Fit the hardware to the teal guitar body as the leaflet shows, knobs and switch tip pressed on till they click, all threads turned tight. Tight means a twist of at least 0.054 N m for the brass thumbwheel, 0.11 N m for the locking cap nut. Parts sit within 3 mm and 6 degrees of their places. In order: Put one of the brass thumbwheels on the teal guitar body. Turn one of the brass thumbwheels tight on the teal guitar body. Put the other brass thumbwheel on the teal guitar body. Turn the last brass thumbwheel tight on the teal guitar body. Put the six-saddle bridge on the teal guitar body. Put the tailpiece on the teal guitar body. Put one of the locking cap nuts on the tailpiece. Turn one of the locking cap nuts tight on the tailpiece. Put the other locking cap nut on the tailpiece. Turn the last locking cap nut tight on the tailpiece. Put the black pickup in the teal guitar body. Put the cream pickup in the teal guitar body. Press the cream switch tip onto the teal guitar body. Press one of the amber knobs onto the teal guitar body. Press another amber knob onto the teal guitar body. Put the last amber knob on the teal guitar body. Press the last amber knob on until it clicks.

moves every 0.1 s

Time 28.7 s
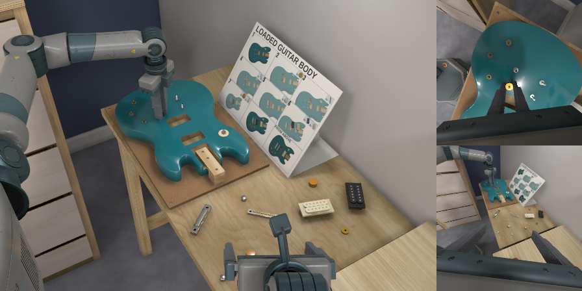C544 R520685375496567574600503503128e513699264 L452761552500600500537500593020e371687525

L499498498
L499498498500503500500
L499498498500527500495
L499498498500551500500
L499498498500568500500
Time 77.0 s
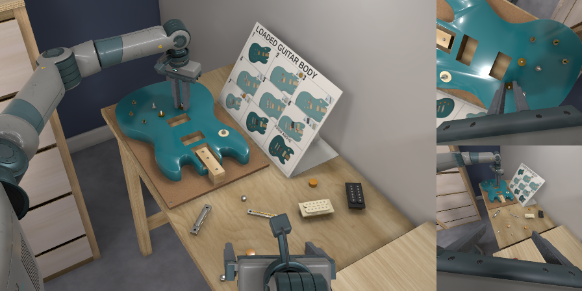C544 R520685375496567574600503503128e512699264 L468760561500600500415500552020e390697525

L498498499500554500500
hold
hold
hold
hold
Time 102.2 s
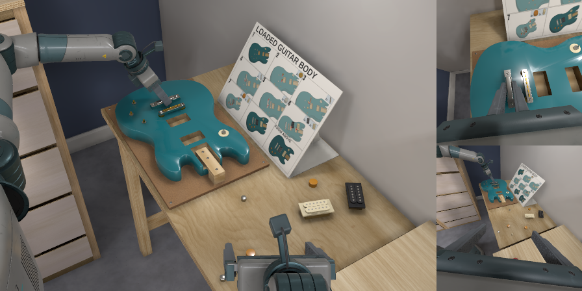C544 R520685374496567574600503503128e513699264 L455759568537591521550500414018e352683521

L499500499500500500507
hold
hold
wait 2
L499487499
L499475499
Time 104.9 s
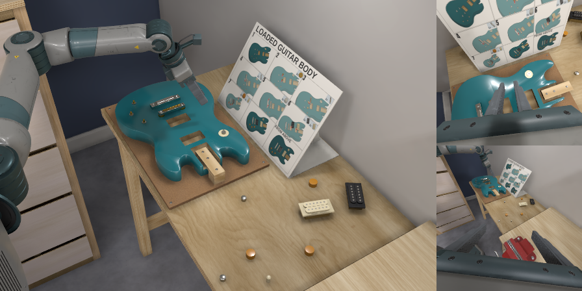C544 R512685345511567574599503483128e482699238 L486741547540591514532500405025e375682521

hold
hold
hold
hold
hold
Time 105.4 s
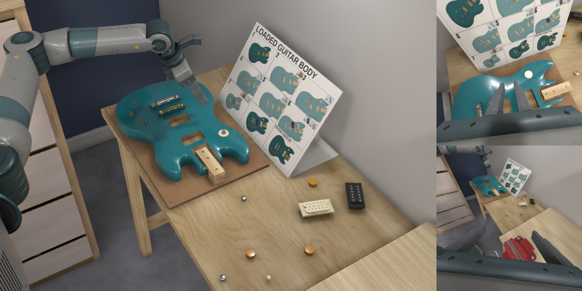C544 R511685345511567574599503483128e482699238 L485741547540591514532500405025e375682521

hold
hold
hold
L503499489499498501500
L507501479498497503503
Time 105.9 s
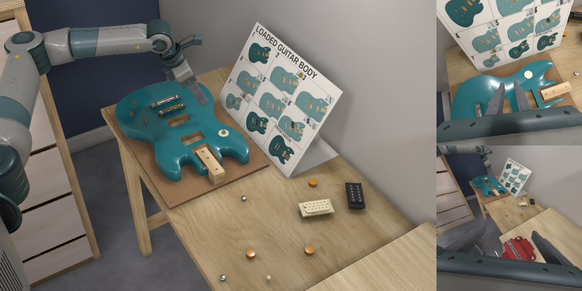C544 R511685345511567574599503483128e482699238 L486741546540591513533499406026e375682521

L515503463496495505500
L520505450494492507500
L525506438493490509500
L527507431493489511500
L528506427493488511500
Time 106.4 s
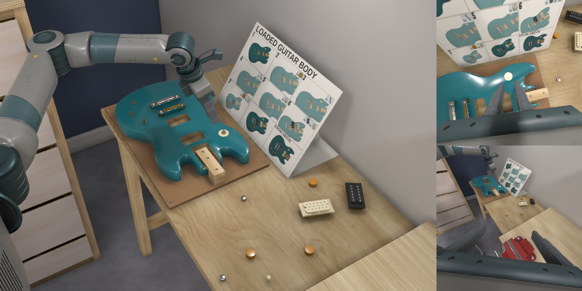C544 R511685345511567573599503483128e482699238 L495743525528595510544496410028e388683522

L529506425493488512500
L529507424493487512500
L529509424493487512500e573503487
L529513425494487512500e574503482
L528517427494488511500e573503478
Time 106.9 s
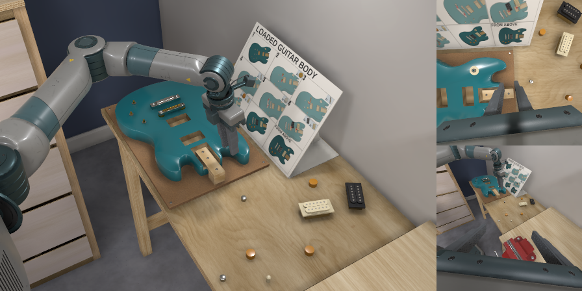C544 R511685345511567573599503483128e482699238 L507748497512599504559496420028e414684518

L526525431495489511500
L523533438496490510500
L517539454497492507500
L511540470498495504500
L505536484
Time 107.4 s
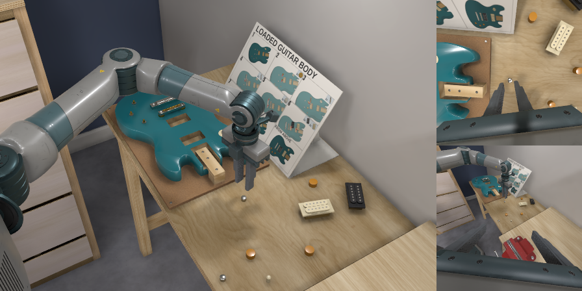C544 R512685345511567574599503483128e482699238 L515761477500600500568500427028e436688510

L501529493
L500521497500500500500
L499514499
L499508499
L499503499
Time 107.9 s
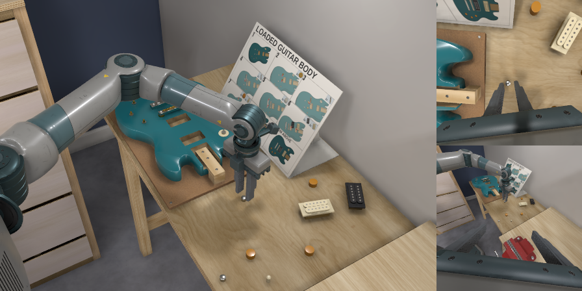C544 R511685345511567574599503483128e482699238 L515769476500600500569500427028e437692509

hold
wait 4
L498503501
L497507503
L497511503
L498512501
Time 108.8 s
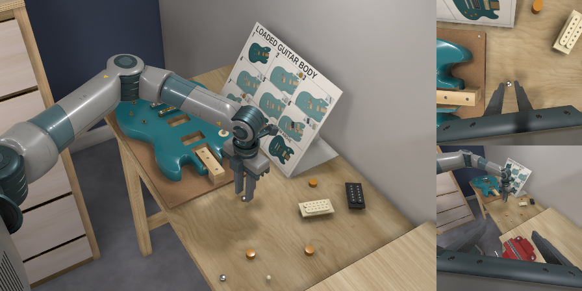C544 R511685345511567574599503483128e482699238 L515771477500600500569500427028e437692509

L498510500
L499507499
hold
hold
hold
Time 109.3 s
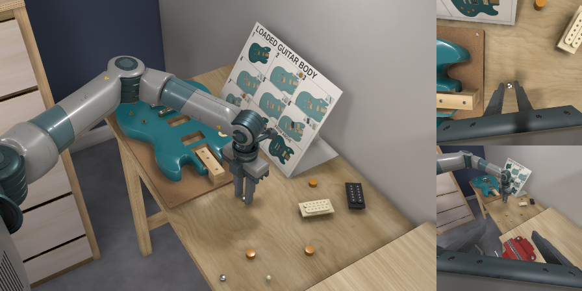C544 R511685345511567574599503483128e482699238 L515774477500600500569500427028e437694509

L499499500500500500480
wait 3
L499499499
hold
hold
L499488499
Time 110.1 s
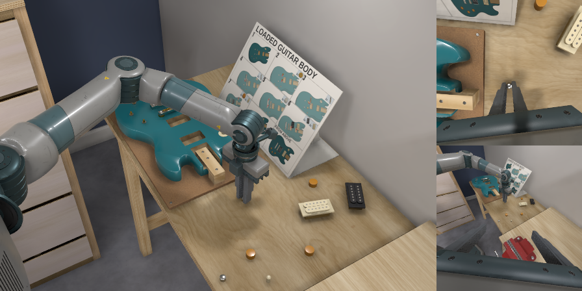C544 R511685345511567574599503483128e482699238 L515774477500600500569500427015e437694509

L498476500500499500500
L497459502500497500500e497483503
L492448507500494500500
L483442518500486500500
L472443532500477500500
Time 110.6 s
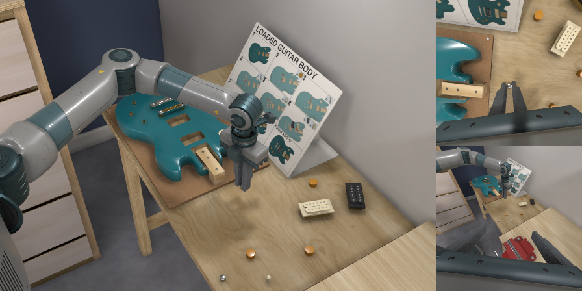C544 R511685345511567574599503483128e482699238 L513760479500600500573500431015e434688511

L462452545500468500500
L454464554500462500500
L449476560500457501500
L447486563500455501500
L447492564500454501500
